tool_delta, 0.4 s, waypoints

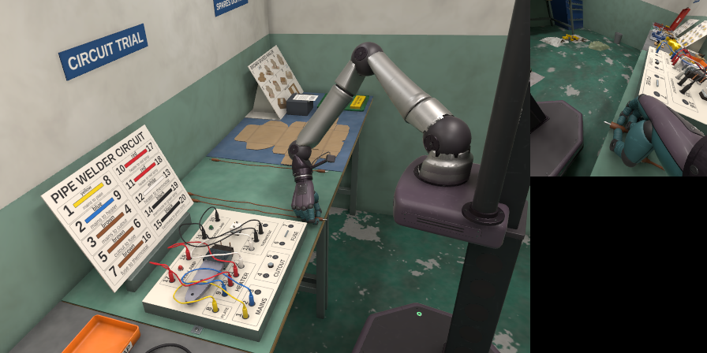R 116 815 1102, 33 94 -11, -33 0 -95, 0, tips 18 35 105, 19 55 107, 6 44 71, -10 40 63, -21 39 56. Base. Camera 1591, -3 50 87, 100 7 0

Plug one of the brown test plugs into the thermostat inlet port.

R507500481500499500500t501505499i501496499m500500495r500501496l500501497 B500500500
